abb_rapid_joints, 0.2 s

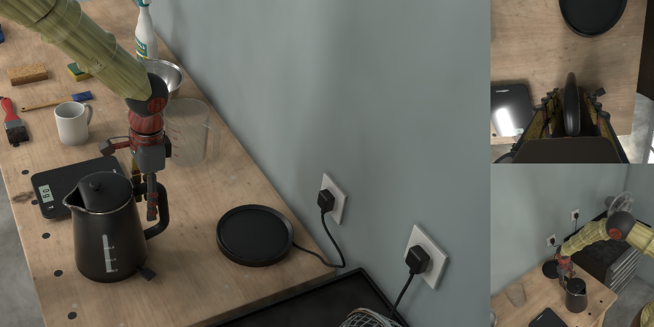R joints -54 35 32 75 1 40 11, 392 515 1016, -4 -3 -100, 67 -74 0, 52. Torso joints 440. Camera 848 -318 1934, -21 73 -65, 95 32 5
MoveAbsJ [-54.5,35.1,32.4,75.1,1.3,39.7,11.3], vmax, fine, tool0;
g_MoveTo 52.4;
Set_torso [439.9];

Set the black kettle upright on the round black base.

MoveAbsJ [-54.5,35.1,32.4,75.1,1.3,39.8,11.2], vmax, fine, tool0;
g_MoveTo 12.4;
